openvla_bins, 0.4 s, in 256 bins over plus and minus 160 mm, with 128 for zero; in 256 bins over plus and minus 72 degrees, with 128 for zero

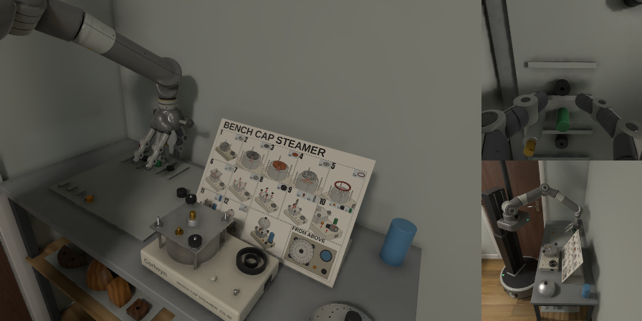R -250 -21 1036, -7 89 46, -54 35 -76, 36, tips 0 -31 176, 30 125 157, 0 28 178, -30 125 157. Base. Camera 1342, 7 -89 -45

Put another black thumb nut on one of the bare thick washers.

127 135 131 128 128 128 59 128 128 128 128 128 128 128 128 128 128 128 128 128 128 128
